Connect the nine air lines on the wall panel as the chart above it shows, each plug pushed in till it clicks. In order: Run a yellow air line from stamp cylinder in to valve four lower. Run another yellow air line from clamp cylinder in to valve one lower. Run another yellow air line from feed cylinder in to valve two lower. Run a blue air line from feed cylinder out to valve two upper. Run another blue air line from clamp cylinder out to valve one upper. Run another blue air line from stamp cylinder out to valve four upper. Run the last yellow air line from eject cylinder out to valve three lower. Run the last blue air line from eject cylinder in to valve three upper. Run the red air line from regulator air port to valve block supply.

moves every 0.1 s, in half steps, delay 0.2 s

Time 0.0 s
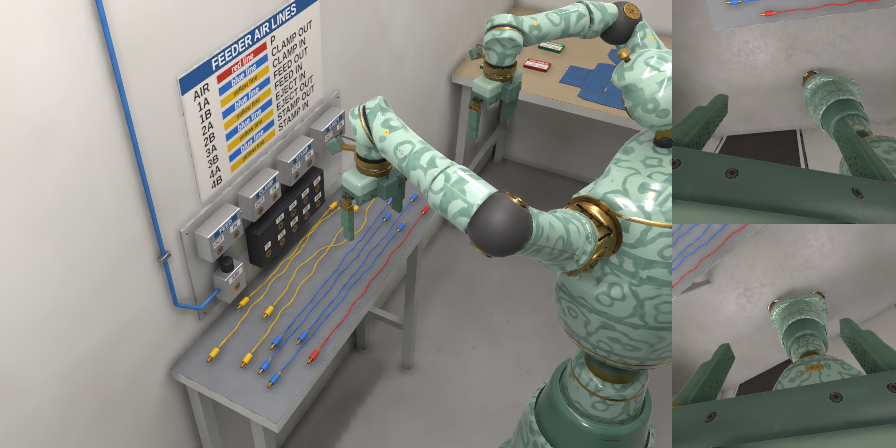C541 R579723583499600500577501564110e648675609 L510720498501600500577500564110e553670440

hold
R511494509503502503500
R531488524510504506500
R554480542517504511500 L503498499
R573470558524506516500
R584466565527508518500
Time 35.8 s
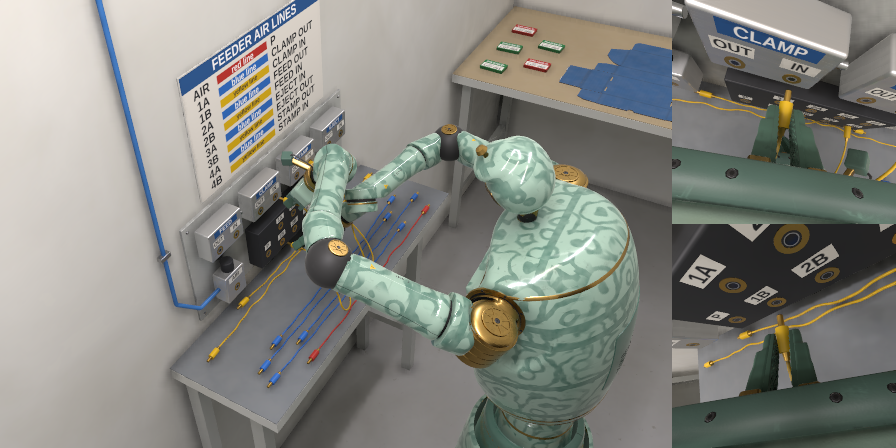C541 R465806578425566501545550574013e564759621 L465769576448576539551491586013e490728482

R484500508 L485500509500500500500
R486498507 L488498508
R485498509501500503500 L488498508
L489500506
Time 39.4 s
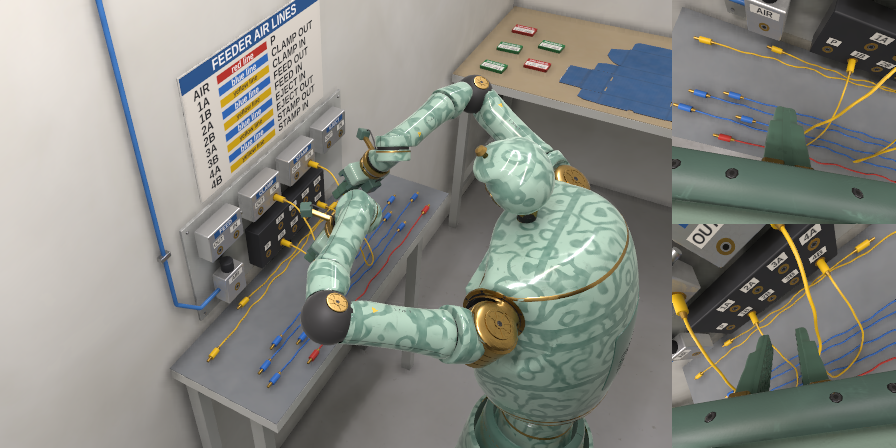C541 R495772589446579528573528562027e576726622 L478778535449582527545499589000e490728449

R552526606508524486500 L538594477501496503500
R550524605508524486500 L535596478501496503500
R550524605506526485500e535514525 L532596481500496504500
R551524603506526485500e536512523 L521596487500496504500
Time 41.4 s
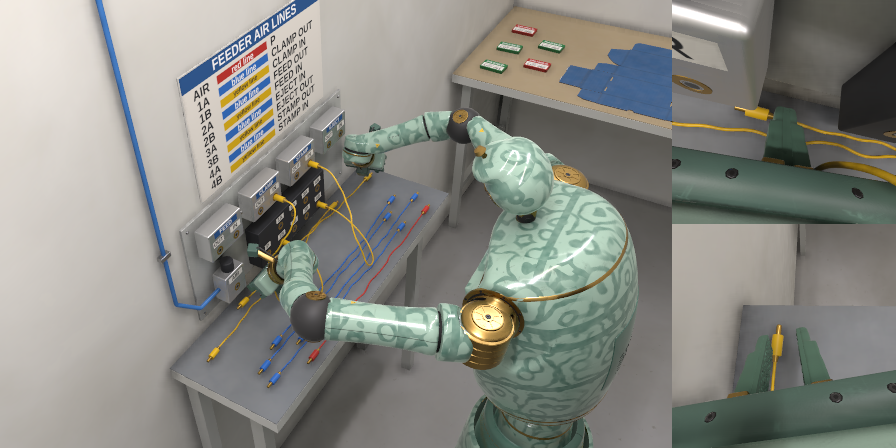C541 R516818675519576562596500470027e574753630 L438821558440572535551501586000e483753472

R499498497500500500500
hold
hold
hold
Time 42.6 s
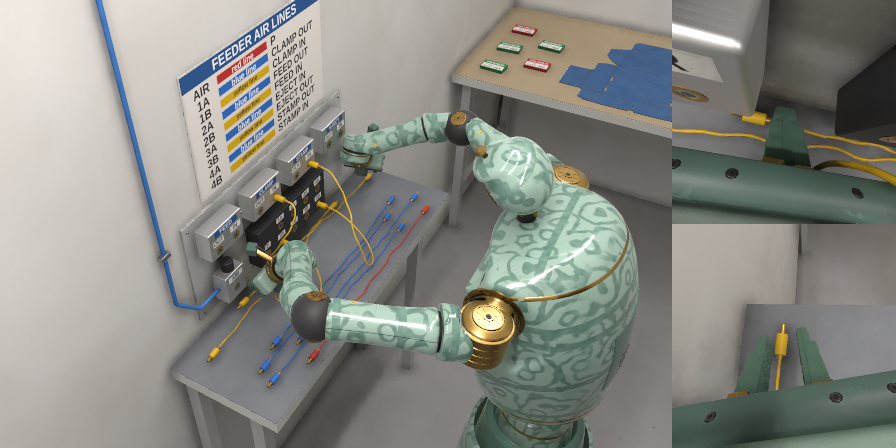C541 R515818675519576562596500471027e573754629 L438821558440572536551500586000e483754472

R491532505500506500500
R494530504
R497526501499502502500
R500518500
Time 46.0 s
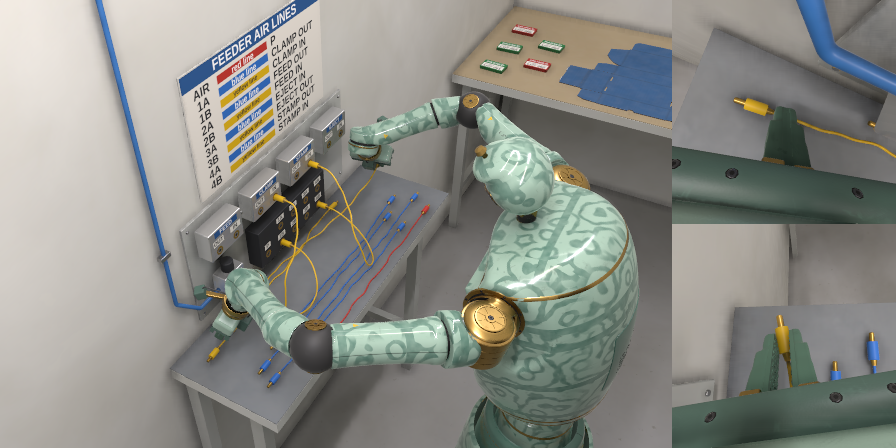C541 R522806667521577560594500467013e579743632 L423821519459590516536500593000e483750451

L485526511
L491522505
L497518501500500500500
L506510496498500495500
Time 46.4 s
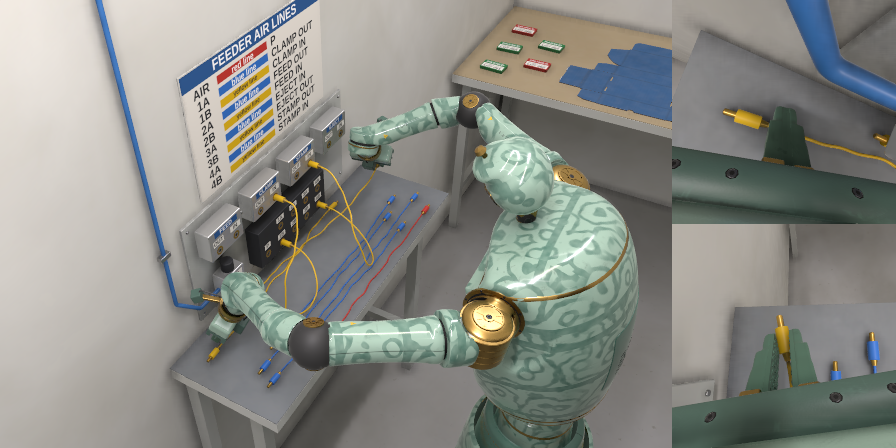C541 R522807667521577560594500467013e579743632 L420827521459590515536500593000e483754456

L516502492495500487500
L525500486492500482500
L531500482493500480500
L537500478496500483500
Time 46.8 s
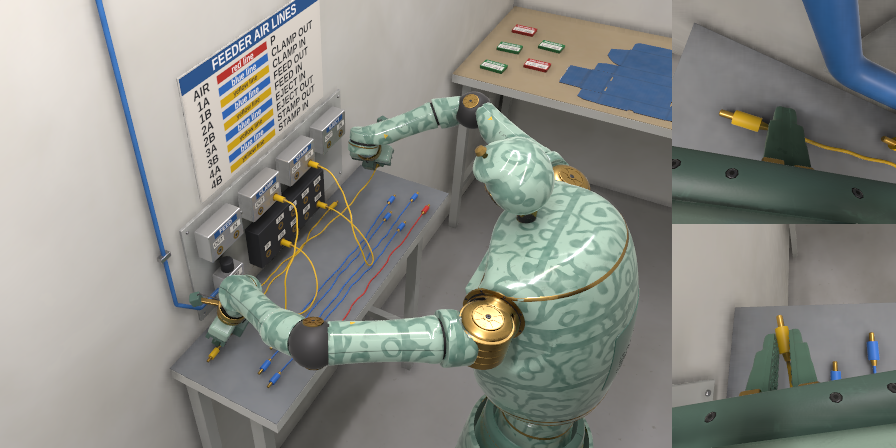C541 R522806667521577560594500467013e579743632 L420829520463592514536500593000e482755457

L538500477496500488500
L538498477497500492500
L534496481496500494500
L525490486
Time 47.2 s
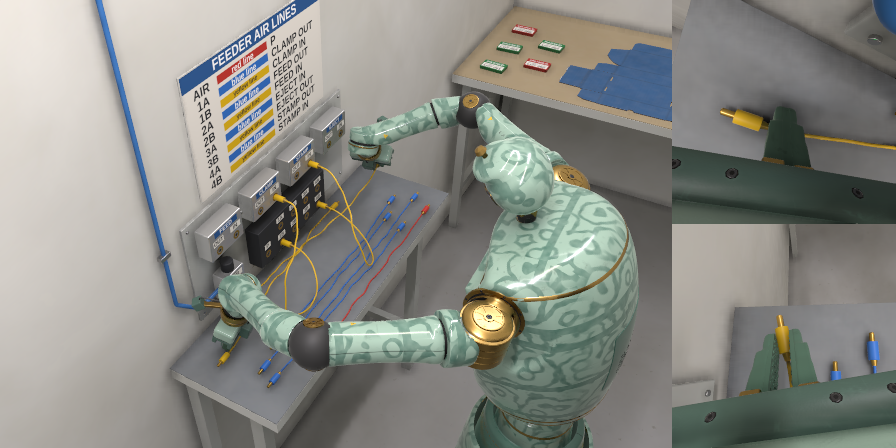C541 R522806667521577560594500467013e579743632 L428830516475596510535500593000e483753455

L518482499500500500500
L512470524504502506500
L508466555507506514500
L507474583512510524500
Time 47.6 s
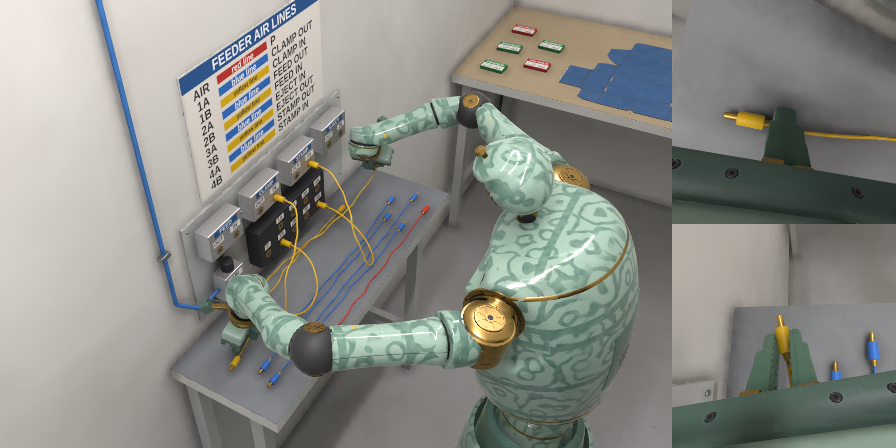C541 R522806667521577560594500467013e579743632 L433828514477597509535500594000e484751450

L507486598514510529500
L511492604515510532500
L513492605515512532500
L511492604515512532500
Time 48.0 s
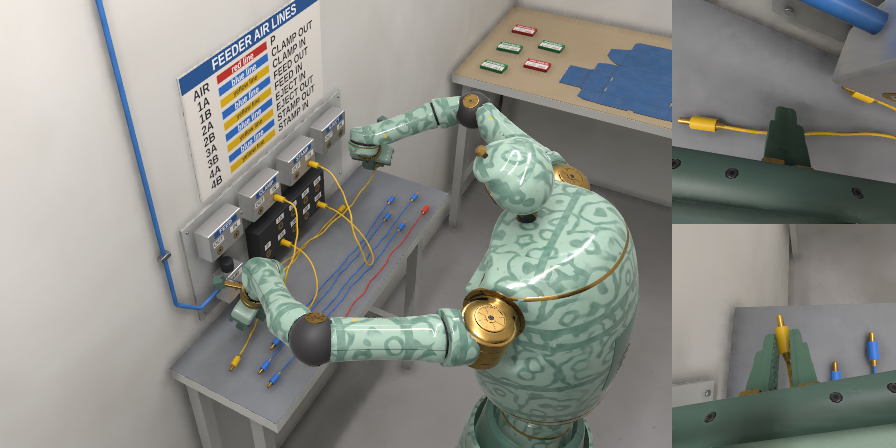C541 R522806667521577560594500467013e579743632 L435823529463591517541499591000e483750456

L511492600516510530500
L510492580514508525500
L508494555510506519500
L504496528
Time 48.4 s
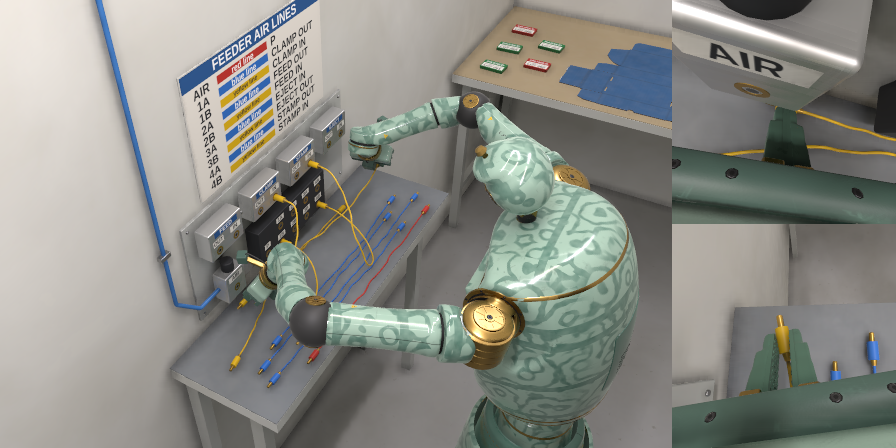C541 R522806667521577560594500467013e579743632 L437821552446578530548500587000e482752468

L501498507503502503500
hold
L501500498
hold
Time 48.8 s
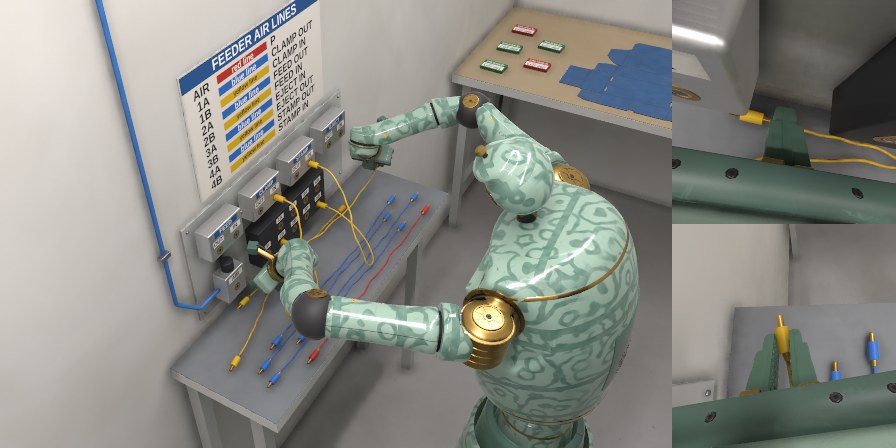C541 R522806667521577560594500467013e579743632 L438821559440572535551500586000e483753473

L503500499499500497500
L505504493494500493500
L509510489491500485500
L513516484487500479500
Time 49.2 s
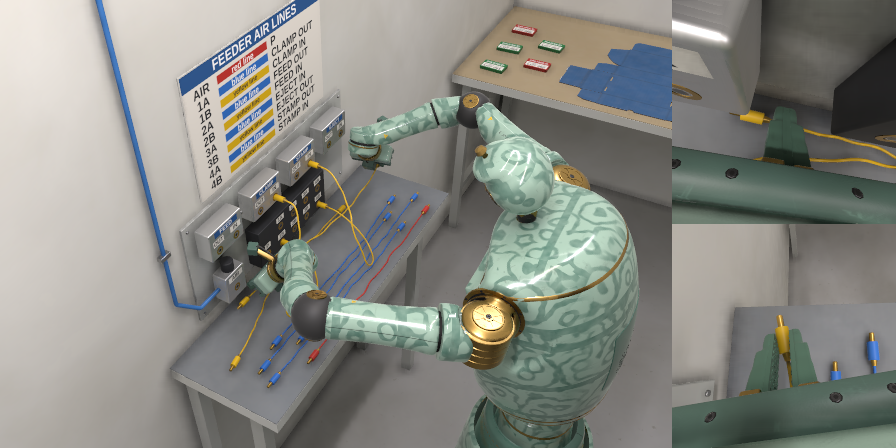C541 R522807667521577560594500467013e579743632 L438821559441572536551500586000e483754473

L516520483486500477500
L514520486489500478500
L511520489492500484500
L505520493
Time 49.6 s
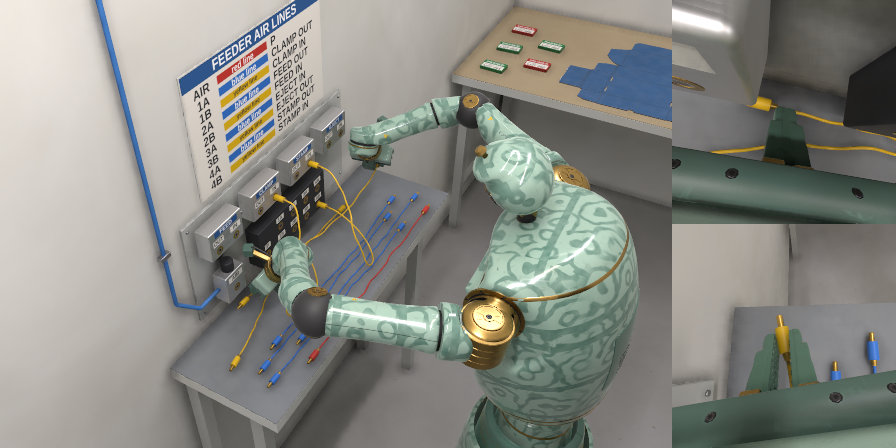C541 R522806667521577560594500467013e579743632 L440824556451582529551501586000e483753474

L506518496497500497500
L511510494496500494500
L520502489492500488500
L528500485492500484500
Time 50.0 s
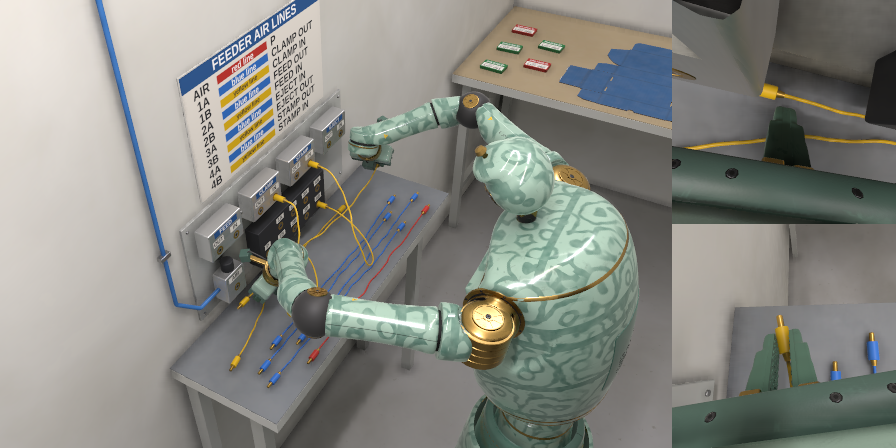C541 R522807667521577560594500467013e579743632 L442829555458587525551500586000e483754475

L531498482493500486500
L530498480494500489500
L528492484495500491500
L522478489
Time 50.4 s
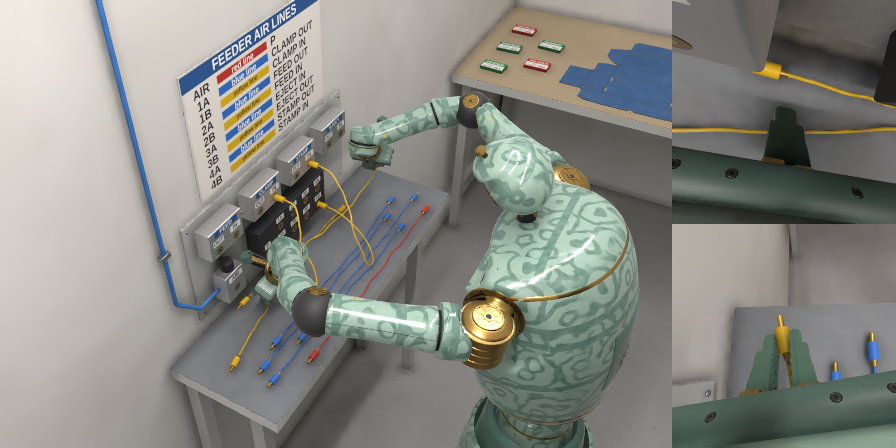C541 R522807667521577560594500467013e579743632 L447829552466592520551500586000e483753474

L508466497500500500500
L487468510506500511500
L472474521512500522500
L463484526516500528500
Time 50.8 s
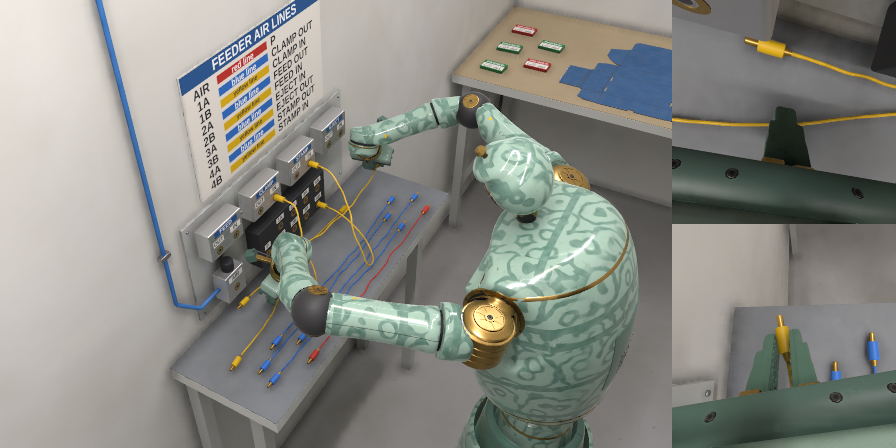C541 R522806667521577560594500467013e579743632 L451825549469593518551500586000e483750472

L463490528518500529500
L463494528518500529500
L468494526516500528500
L477494519512500522500
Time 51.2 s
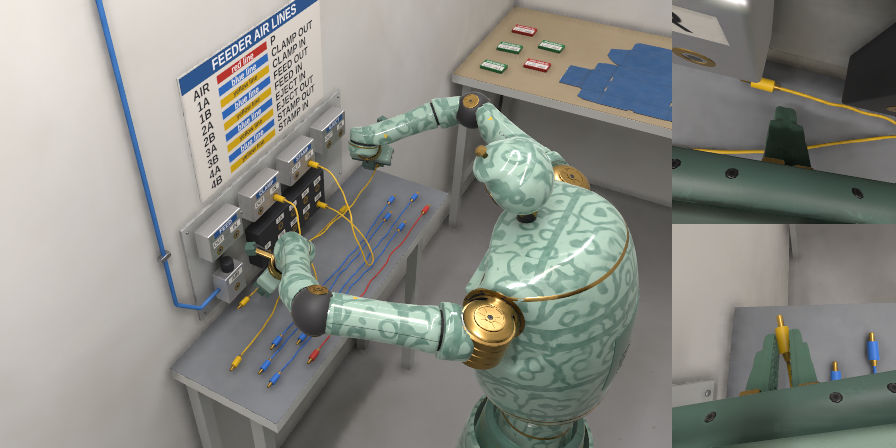C541 R522806667521577560594500467013e579743632 L444822555453584528551500586000e483750472

L485494511507500514500
L494496504504500506500
hold
L501500498
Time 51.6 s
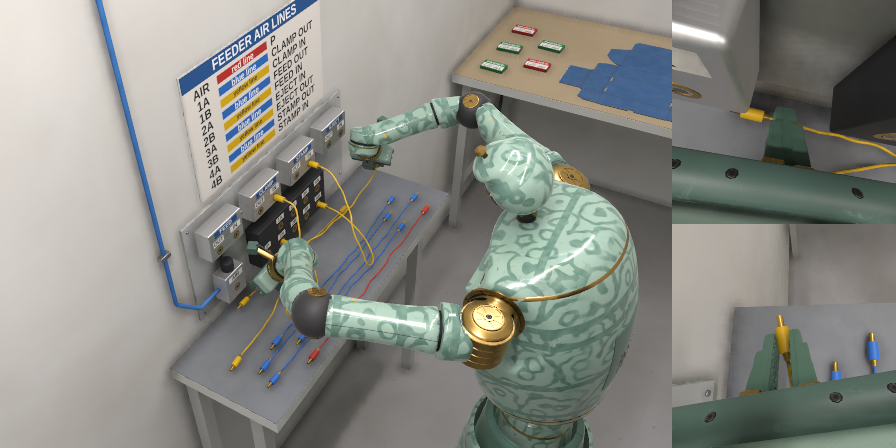C541 R522806667521577560594500467013e579743632 L438821559441573535551500586000e483753473

hold
hold
L495510502
L489522506
L485528509
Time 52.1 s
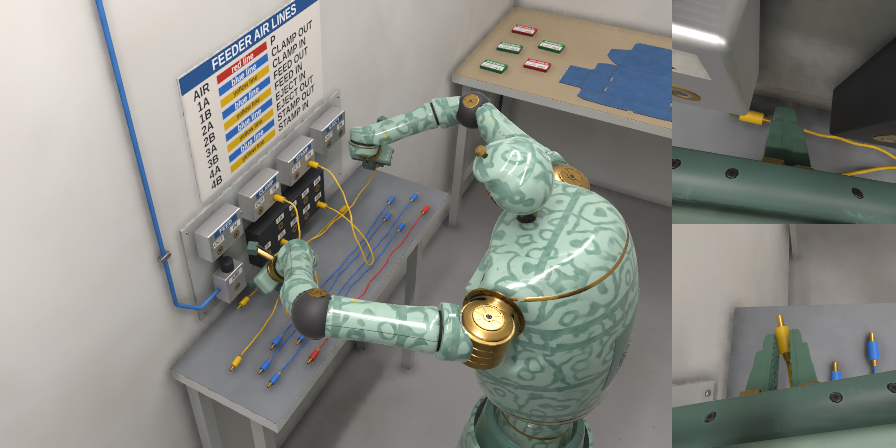C541 R522806667521577560594500467013e579743632 L438821559440572536551500586000e483753473

L488526508
L492522503
L497516501
L512508492498492499500
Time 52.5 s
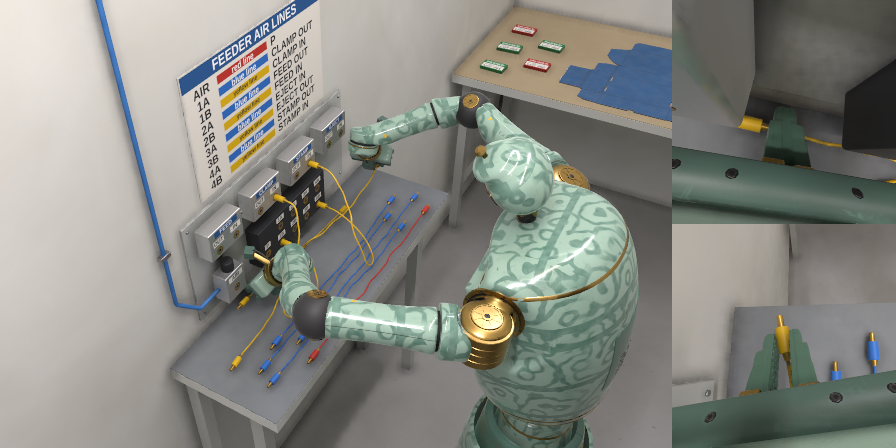C541 R522807667521577560594500467013e579743632 L435826561441572536551500586000e483757476

L526502485499484497500
L537500478498478495500
L541498474497476492500
L535494478498480495500
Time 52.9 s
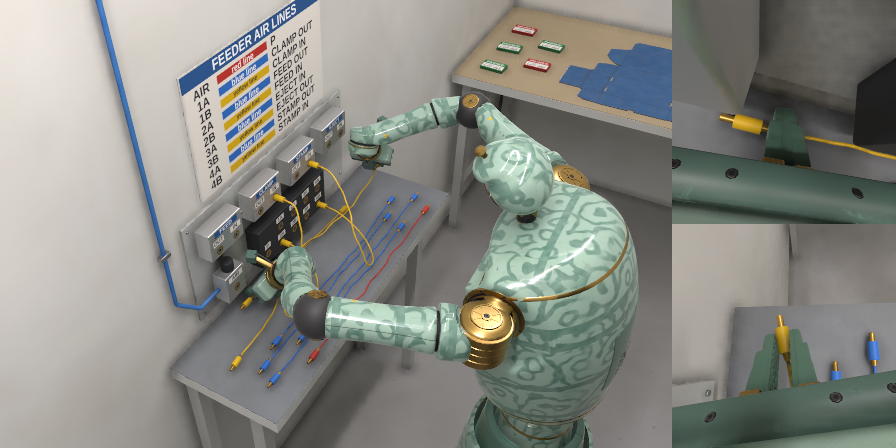C541 R522806667521577560594500467013e579743632 L437829560439573532547500589000e483758477

L523488486499486497500
L511472494
L504460500
L500470500
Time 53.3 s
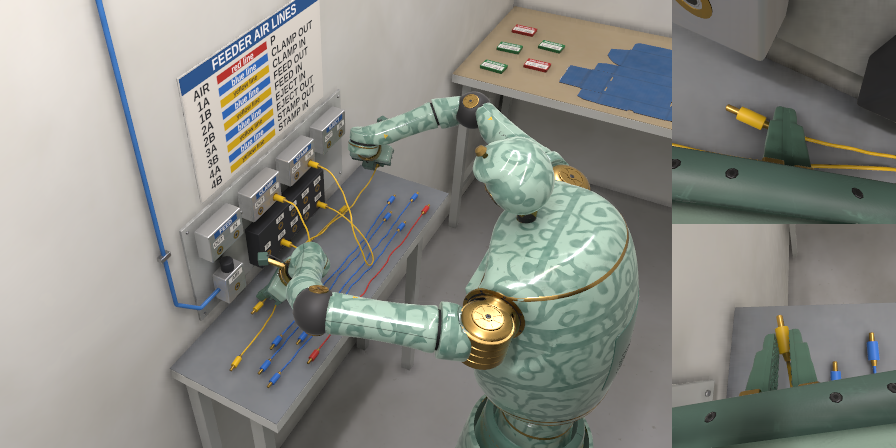C541 R522806667521577560594500467013e579743632 L444828555438575522533500594000e483755477

hold
hold
hold
hold
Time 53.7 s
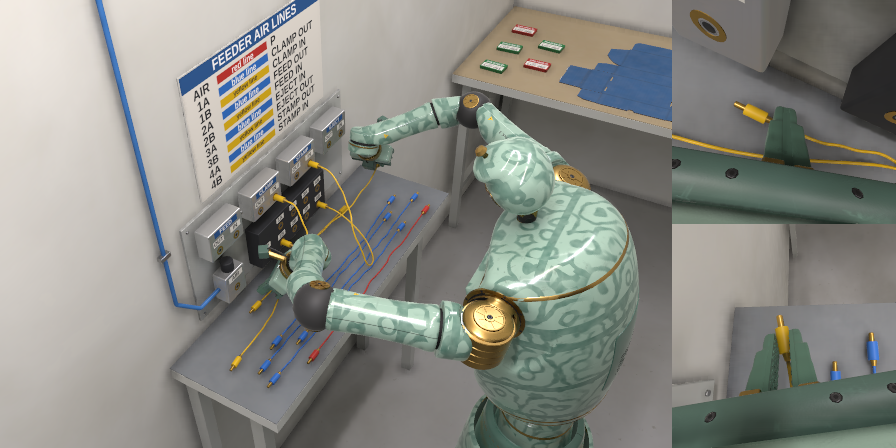C541 R522806667521577560594500467013e579743632 L444822555438575522533500595000e483751476

L501496498500492500510
L500496496503484499509
L499494491503476499500
L499494487504470500515
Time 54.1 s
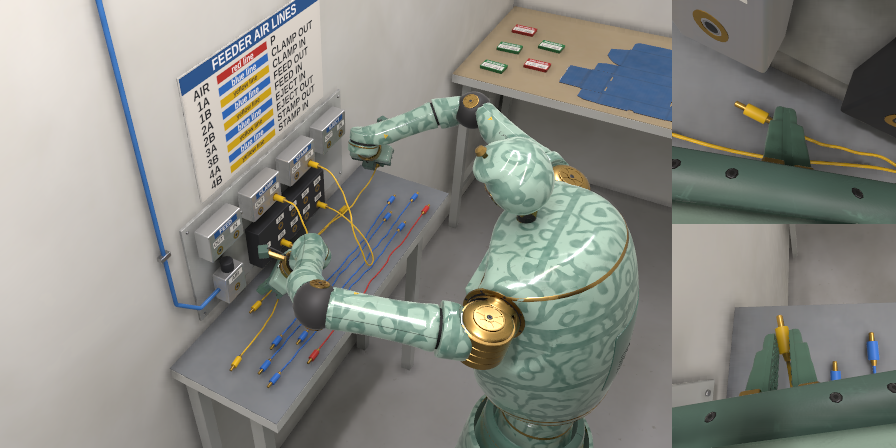C541 R522806667521577560594500467013e579743632 L444822555437575519529499596000e484751477

L499494487504468500500
L501494487504466500507
L499494487504466500500
L501494487504466500506
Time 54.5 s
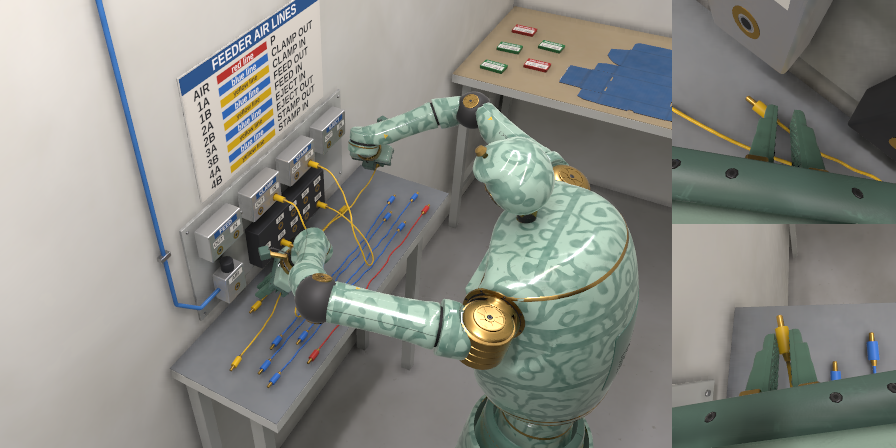C541 R522806667521577560594500467013e579743632 L444821553435575508508496600020e484750481

L500494485504466500500
L501494487504466500506
L501494487504466500500
L503494488504468500500
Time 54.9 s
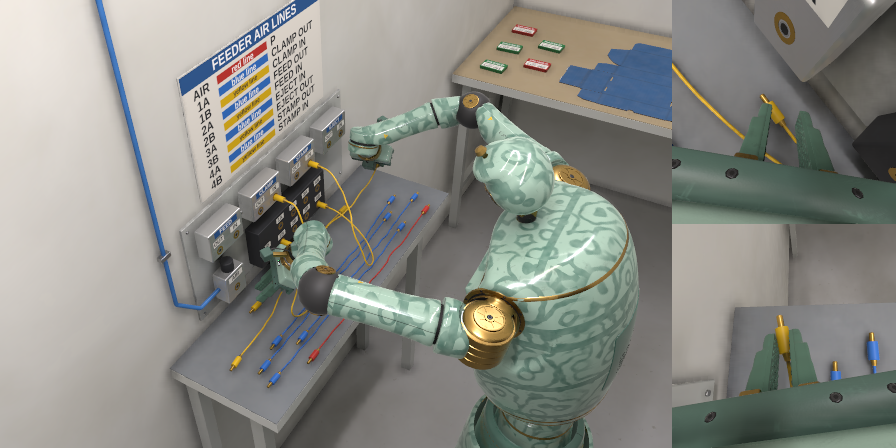C541 R522806667521577560594500467013e579743632 L443820550435575494482492598032e486750485

L502494490503476499500
L502496494503484499500
hold
L501498498500498500503
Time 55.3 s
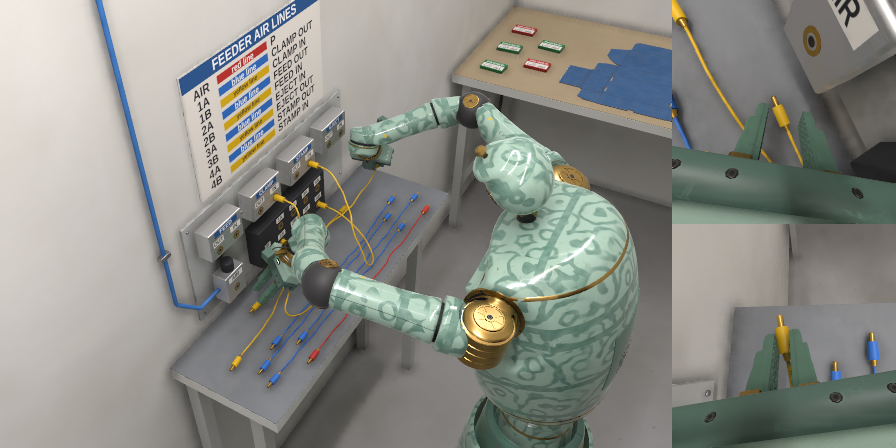C541 R522806667521577560594500467013e579743632 L443819548438576483462490592032e487750489

hold
hold
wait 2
L497514501
L492530503
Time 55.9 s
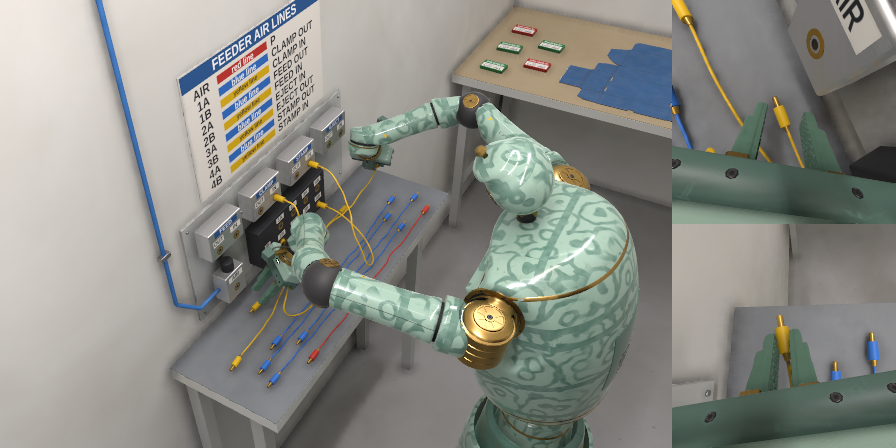C541 R522806667521577560594500467013e579743632 L443819548438576482460490591035e487750490

L492536503
L495530502
L497524501
L498520499
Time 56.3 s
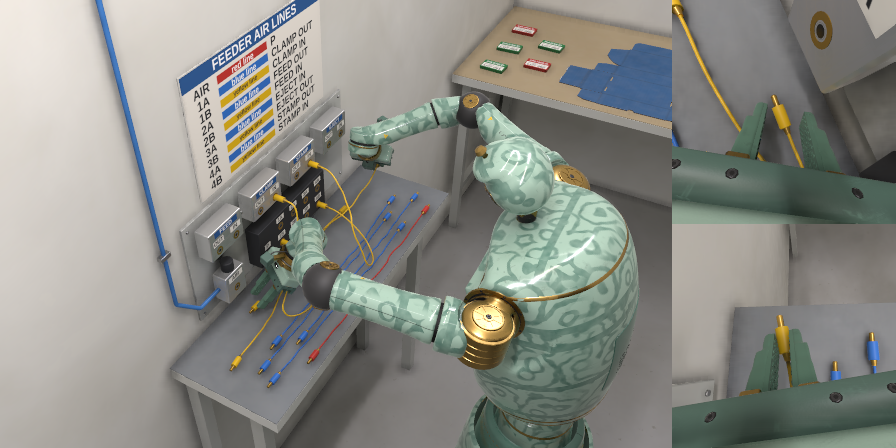C541 R522807667521577560594500467013e579743632 L442824548438576482460490591035e487754492

L501512498
hold
hold
L501504498500500500465
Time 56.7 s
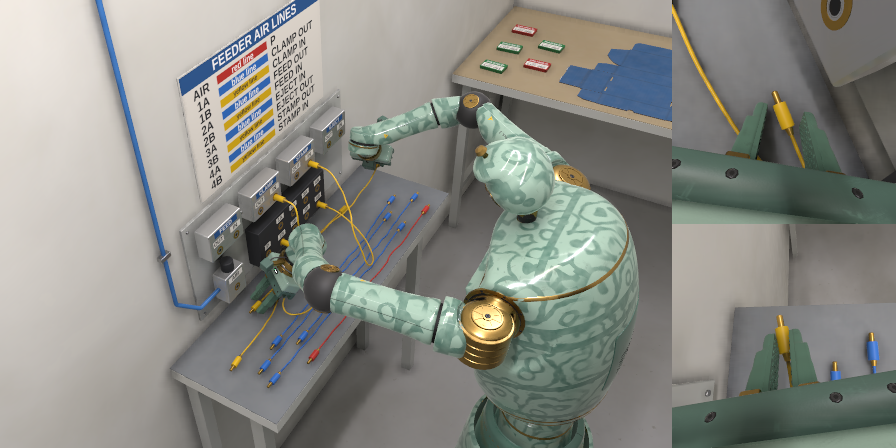C541 R522806667521577560594500467013e579743632 L442828548438576482461490591035e488756492

hold
hold
L500502500
hold
